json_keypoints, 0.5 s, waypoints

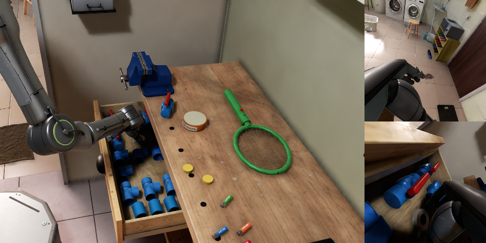R 441 -506 23, 33 -26 -91, 62 79 0, 27, tips 17 26 148, 18 87 149, 7 54 75, -12 51 67, -26 50 60. L 670 335 305, 49 -58 -65, -61 -76 22, 114, tips 18 13 147, 25 -124 148, 5 -124 149, -15 -125 145, -33 -123 122. Camera -573 -1119 1058, 72 30 -62, 44 -90 7
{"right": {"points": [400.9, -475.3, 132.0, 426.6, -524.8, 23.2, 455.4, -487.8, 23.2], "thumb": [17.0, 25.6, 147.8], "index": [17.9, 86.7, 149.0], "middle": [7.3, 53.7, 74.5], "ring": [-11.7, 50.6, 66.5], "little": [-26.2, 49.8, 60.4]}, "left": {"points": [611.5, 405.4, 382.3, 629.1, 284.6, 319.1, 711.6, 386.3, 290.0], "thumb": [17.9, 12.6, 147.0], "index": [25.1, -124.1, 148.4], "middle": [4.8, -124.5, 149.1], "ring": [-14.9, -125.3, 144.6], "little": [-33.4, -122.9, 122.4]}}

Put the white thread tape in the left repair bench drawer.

{"right": {"points": [401.2, -476.2, 128.9, 431.0, -520.5, 20.2, 451.5, -494.3, 20.2], "thumb": [17.1, 26.5, 147.8], "index": [17.9, 85.7, 149.0], "middle": [7.3, 52.9, 75.3], "ring": [-11.9, 50.9, 66.5], "little": [-25.8, 49.8, 60.2]}, "left": {"points": [611.4, 405.4, 382.2, 629.0, 284.5, 319.1, 711.6, 386.2, 290.1]}}
